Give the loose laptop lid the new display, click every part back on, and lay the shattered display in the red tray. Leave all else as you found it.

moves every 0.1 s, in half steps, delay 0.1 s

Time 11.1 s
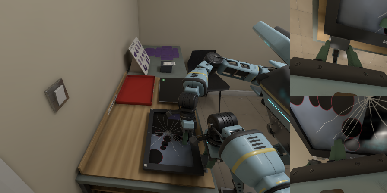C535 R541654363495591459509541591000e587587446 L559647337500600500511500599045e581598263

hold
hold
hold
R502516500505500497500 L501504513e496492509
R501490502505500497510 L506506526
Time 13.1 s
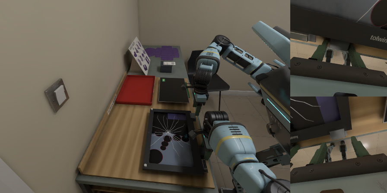C535 R566643411500600500511500599066e606571475 L565662356500600500512500599058e574604280

hold
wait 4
L502498500
hold
hold
R500512500 L502474500
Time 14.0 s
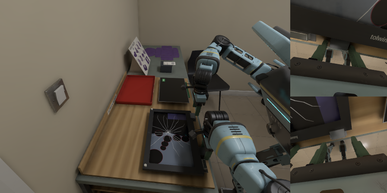C535 R566643411500600500511500599066e606571475 L566662356500600500512500599058e574604280

R502524500 L500448502502500500493
R502532500 L487436518506500499500
R500534500 L476440537513500497484e497474514
R500530500e494510499 L462462561521500497500e493490527
R500522500 L450484578528500496485e491512535
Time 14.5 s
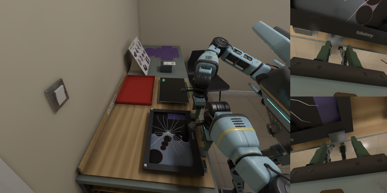C535 R566649411500600500511500599066e604574475 L563650360501600505512495599038e573598281

R499516498 L446496586530500497500
R502520500 L446502586530500497485
R502512500 L447504584530500497500
R500506500 L453512575527500498491
L472532547518500500500
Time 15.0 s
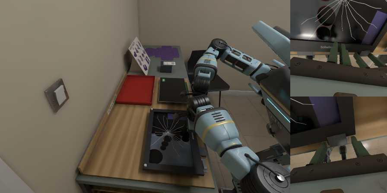C535 R566654411500600500511500599066e603576474 L549647383504595531511469594007e571604293

L489548518508500500500
L497546503
L500534500e500512498
L500538498e500510498
R498502501500498500464 L500544498
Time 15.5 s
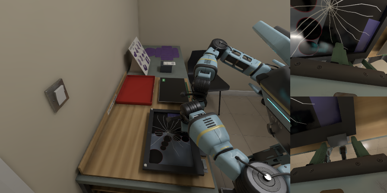C535 R566654411500600500511500599066e603576474 L545654389504592540511460591000e571610296

L500544498
hold
hold
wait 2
R496500501
R496492501
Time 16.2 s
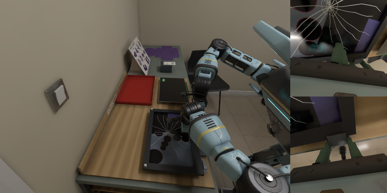C535 R567654411500600500510500599045e603576474 L545654389504591541511459590000e571610295

R496484501
R496474501
R498474501
R496480501
R496484501
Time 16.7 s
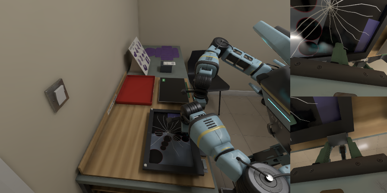C535 R567648411500600500510500599045e604574475 L545654389504591541511459590000e571610295

hold
hold
R496502501
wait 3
R493502502
R491504502
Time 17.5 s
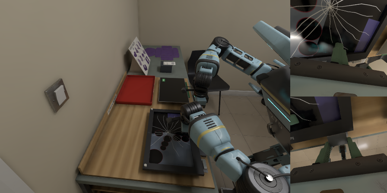C535 R567647411500600500510500599045e605573475 L545654389504591541511459590000e571610295

hold
hold
L500540498
R498504489 L500522498
R500506475 L499500498
R502506466e486492474 L488474497493498502500
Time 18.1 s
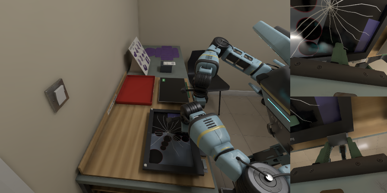C535 R566648410500600500510500599045e604574474 L545654389504591540511459591000e571610296

R505504462500502500500 L472456495494496509500
R508504461 L446466495491494518500
R507506463 L421492493485492527500
R505508462 L415508494485492529500e498476534
R505510462 L425514494488492524500
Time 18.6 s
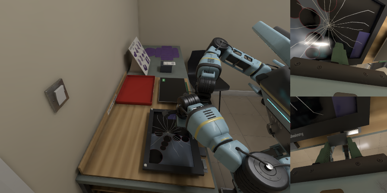C535 R567649400500600500511500599045e600572466 L534648388491594533511468594000e571604300

R507518465 L456522495492496515500
R504530468 L486530499
R501542478e483512475 L498534500500500502500
R499548487 L500532500
R497540495 L500532498
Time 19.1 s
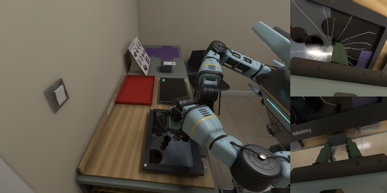C535 R568656391500600500511500599045e595575458 L523654387479594526512476596000e570604304

R498530500500500500513 L500540498
R496514501 L500542498
hold
R496502501
hold
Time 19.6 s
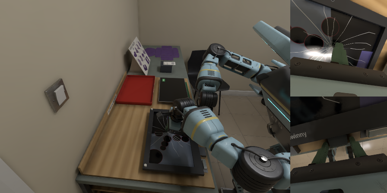C535 R568662390500600500511500599058e593578457 L523654387478593528512474596000e571605304

hold
R496474501
R495442505498500500497
R485426519e522464518
R473428537500500498494
R457448559
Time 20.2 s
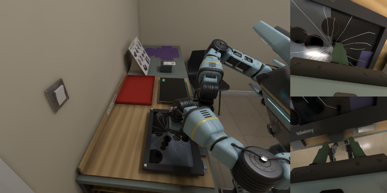C535 R567649393499600500511500599049e596573460 L523654387478593528512474596000e571605304

R444472577500500498495
R436482583500500500500
R431486580501500502495e517504531
R421492571502500509500e506508516
R410496558501500513500e499512506
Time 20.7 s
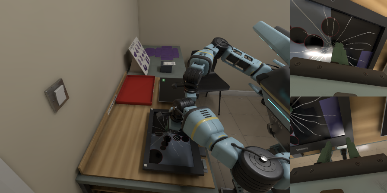C535 R551641413498600500511500599039e601573470 L523654387478593528512474596000e570605304

R397504543502500517500e488512489
R390508529503500523496e479514476
R388512520504500526500e478520474
R387512518504500526500e473524467
R388512514502500525500e472526462
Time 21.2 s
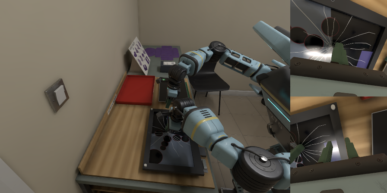C535 R521642424477597502511500599035e596579465 L523654387478593528512474596000e571605304

R394512513502500525497e474526463
R420510509502500519500e481518469
R447508506501500513500e488516481
R471504501e495506488
Re499502496
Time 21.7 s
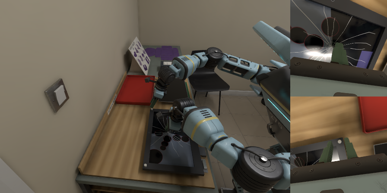C535 R503643427464593504511500599032e591584458 L523654387478593528512474596000e571605304

hold
hold
R495518503
R495534503500500500500
R498538501
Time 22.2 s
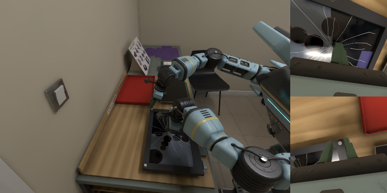C535 R503646427463593504511500599032e591584458 L523654387477593528512474596000e570605304

R496530501
R496524501
R496516501
hold
hold
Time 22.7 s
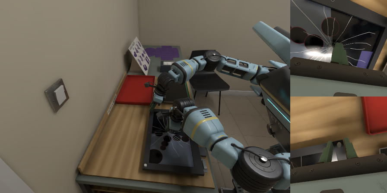C535 R503651427463593504511500599032e591588458 L523654387478593528512474596000e570605304

R496504501500500500468
hold
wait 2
R498502501
R498498501
R498496501
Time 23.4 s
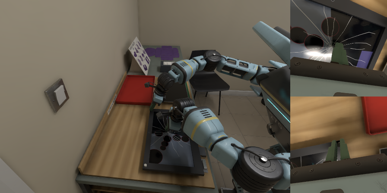C535 R503651427463593504511500599009e591588458 L523654387478593528512474596000e570605304

L500542498
hold
R496502499
hold
hold
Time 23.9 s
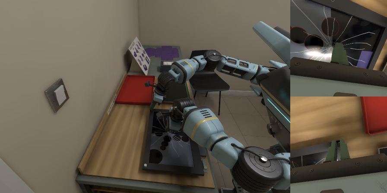C535 R503650427463593504511500599009e591587458 L523654387478593528512474596000e570605304

R498506501
R496508501500500500516
R496506501
hold
hold
R498500501
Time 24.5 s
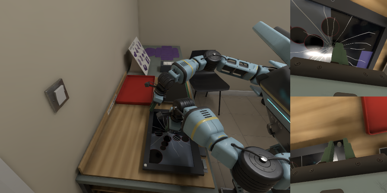C535 R503651427463593504511500599025e591588458 L523654387478593528512474596000e570605304

R502474500
R513452499501500502507
R538464497502500509500e528452536
R561490494501502513500
R578502492501502515506
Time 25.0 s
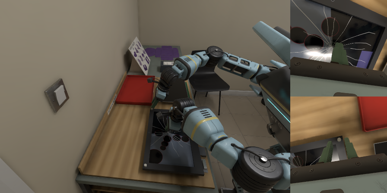C535 R507643426459591505511500599032e594581463 L523654387478593528512474596000e570605304

R591508489502500517500
R597510489502498519505e546494563
R597510489502500519500e540504555
R585508490502500517500e532500539
R560506490501500513500e520504526
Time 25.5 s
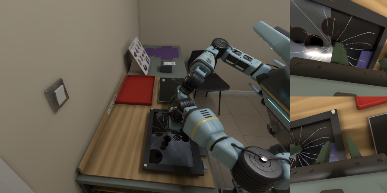C535 R535644423442581507511500599043e608576481 L523654387478593528512474596000e571605304

R534506494e510510517
R511504498500500500500e504508509
R498504500500500500503
hold
hold
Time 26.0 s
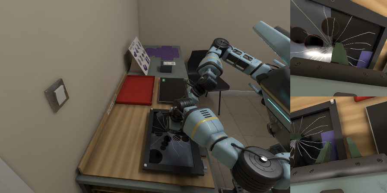C535 R542644422438578507512500599046e610577483 L523654387478593528512474596000e570605304

hold
hold
R496520501
R496534501
R496536501
R496532501500498498500
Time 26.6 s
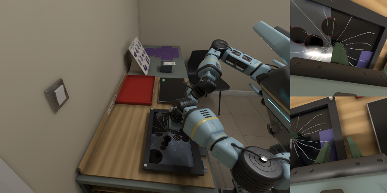C535 R542648422439579507512500599046e609579483 L523654387478593528512474596000e571605304

R496524501
R496514501500500500500
R496508501
hold
hold
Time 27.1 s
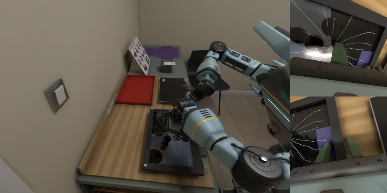C535 R542652422439579507511500599046e607582483 L523654387478593528512474596000e571605304

R498502500500500500463
hold
R496502501
hold
hold
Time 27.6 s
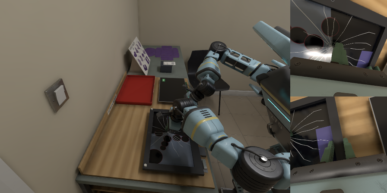C535 R542652422439579507511500599026e607582483 L523654387477593528512474596000e571605304

R494494501502500499500
R494486499504500499500
R494476499506500499500e499474487
R497472497508500500500e498474485
R498484500507500498500e498484489
R496488499504500499500
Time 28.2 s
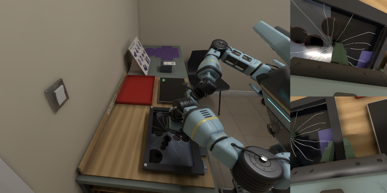C535 R542648421439579511511495599026e607578480 L523654387477593528512474596000e570605304

R496492501
hold
hold
hold
hold
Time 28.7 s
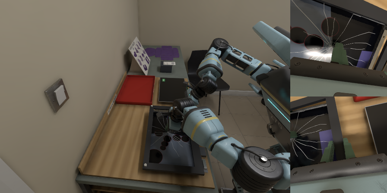C535 R542646421439578513511493599026e607576479 L523654387477593528512474596000e570605304

R496502501496500499500
R496502501494500501500
R496500501494500501500
R496500501494500501500
R496500501492500500500
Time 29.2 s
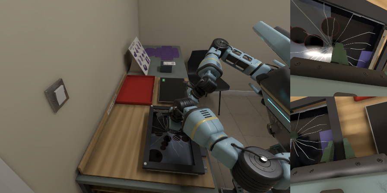C535 R542645421439579510511496599026e608577481 L523654387477593528512474596000e570605304

R498500501492500500500
hold
R496502501
hold
hold
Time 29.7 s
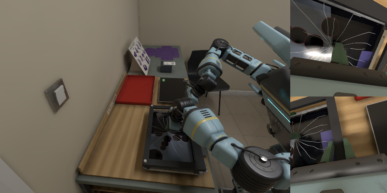C535 R542645422439579507511500599026e609578483 L523654387477593528512474596000e570605304

L500516498
R492502500 L500486498
R475498502500500502500 L500446498e501464502
R458494504501500504500 L502410499e501446506
R443494507501500506500 L507406496e501450504
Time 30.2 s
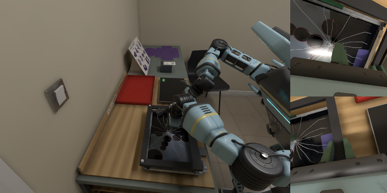C535 R538645422438578507511500599026e609578482 L523646387479594526512476596000e570602304

R434496509499500506500 L513422491499500496500e505458495
R430492508499500506500 L519452480498500493500e504472484
R432494508501500506500 L529486474498502491500
R434498509501500506500 L534508469497502489500
R430490508 L532502471497502489500
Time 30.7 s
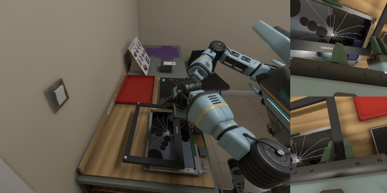C535 R520643424435575508511500599026e604580477 L529632382484595525511476597000e571593301

R428494507501500506500e478508472 L532506471497502489500
R424494508500500508500e475510467 L532506471498502489500
R416494508500500510500e474516465 L532504471498504489500
R411492509500500510500e473518460 L534504471497504489500
R411492509500500510500 L532504471497502489500
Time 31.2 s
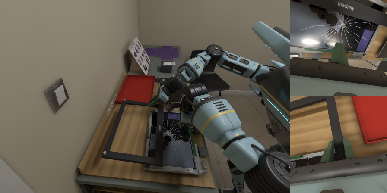C535 R496641427429570508511500599026e595584467 L539633373495597523512478597000e572594291

R409492509500500510500 L531504473498502489500
R414500508502500511500 L529504476498502491500
R420508507502500511500 L523502481498502493500
R447528506 L513502489
R475546502499500504500e486534472
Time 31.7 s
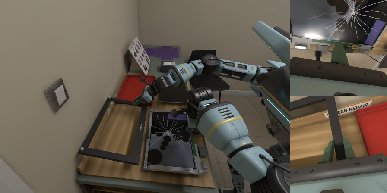C535 R475643429424565509511500599026e587595452 L545634367502598521512479597000e573595286

R492552500e497526489 L500500500
R500548500500500502500e497520495
R502538500e500520500
R502520499e498510500
R502514500
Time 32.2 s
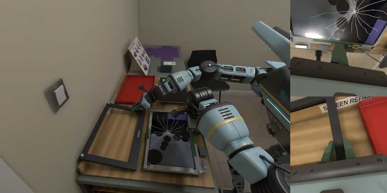C535 R474653429424564509511500599026e586600450 L545634367502598521512479597000e573595286

R500510498
hold
R502506500500500498518
hold
hold
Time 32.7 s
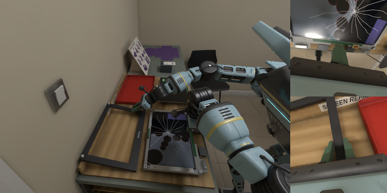C535 R474655429424564509512499599040e586601450 L545634367502598521512479597000e573595286

hold
R500500500
hold
hold
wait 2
R504498499
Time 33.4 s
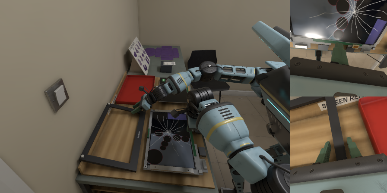C535 R474655429424564509511500599044e586601450 L545634367502598521512479597000e573595286

hold
hold
hold
R513474499 L497508503504500499500
R528446496 L494518507511500498500
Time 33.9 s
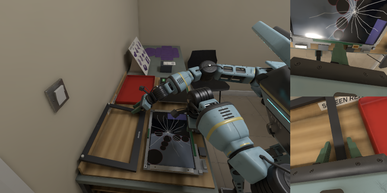C535 R475654429424564509511499599044e587600451 L545634368502598521512479597000e573595286

R547430495 L491530512517500498500
R567438488 L487538518521500497500e501532486
R586456484e537442559 L485540519521498497500
R599476481e538452555 L487540518521498497500
R602488478499500496500e536462546 L491546512519500498500
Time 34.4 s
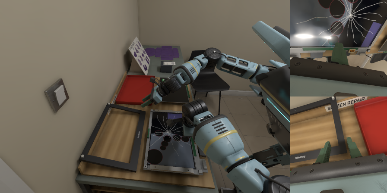C535 R496639426423564509511500599044e596584467 L542644372505592540510460591000e573605282

R602490471498500491500e532468537 L494550509513500499500
R599496465498500481500e522472520 L497542505506500499500
R594502459496500472503e512474503 L500532502
R583506456496500466500e504476491 L500526498
R573510456497500462504e497480481 L500522500
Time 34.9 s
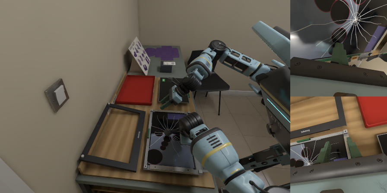C535 R519638417434575507511500599047e601577472 L541654373505589545510454588000e574612281

R568510457495500460500e493484478 L500528500
R566510457495500460500 L500536498
R564510458495500460500 L500542498
R564510458495500462500 L500544498
R564508458495500462500 L500546498
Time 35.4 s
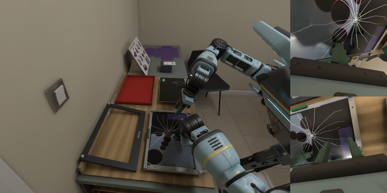C535 R539639405465593504511500599048e599574467 L541654373504588547510453587000e574613280

R564508458497500462504e486498472
R561508459497500462500
R557508462496500466500
R537520474497500477500
R515526487499500487500
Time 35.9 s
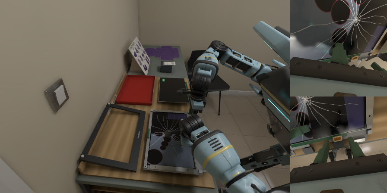C535 R556641394496600500511500599052e596575461 L541654373504588548510452587000e574613280

R503520497
hold
hold
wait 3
R492504500
R489504502
